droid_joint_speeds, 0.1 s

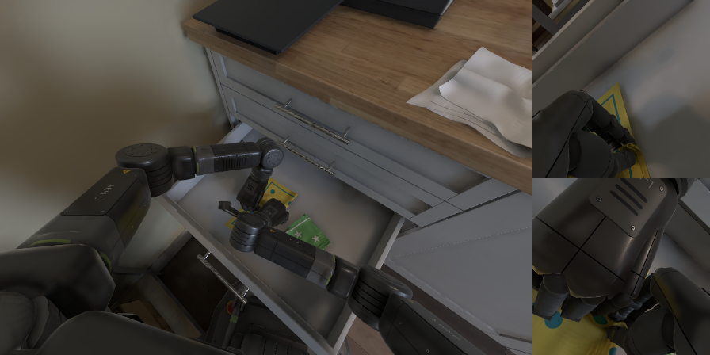R joints 41 -5 -78 86 -15 -102 98, 395 94 489, 0 1 -100, 91 -41 0, 0, tips 16 39 124, 23 52 126, 4 51 125, -13 47 121, -28 49 109. L joints 74 25 -92 75 83 -101 -150, 432 179 490, 0 0 -100, 91 -41 0, 1, tips 14 -36 125, 22 -51 126, 3 -51 126, -13 -48 122, -28 -49 110. Torso joints 110. Base. Head 14 46. Camera 209 21 1154, 44 17 -88, 23 -97 -7

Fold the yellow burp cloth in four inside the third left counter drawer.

[-0.01, -0.02, -0.01, -0.05, -0.01, 0.02, 0.02, 1.00, 0.000, 0.000, 0.000, 0.000, 0.000, 0.000, 0.000, 0.000, 0.000, 0.000, 0.000, 0.000, 0.000, 0.000, 0.000, 0.00, 0.00, 0.00, 0.00, 0.00, 0.00, 0.00, 1.00, 0.000, 0.000, 0.000, 0.000, 0.000, 0.000, 0.000, 0.000, 0.000, 0.000, 0.000, 0.000, 0.000, 0.000, 0.000, 0.000, 0.000, 0.000, 0.00, 0.00, 0.00]
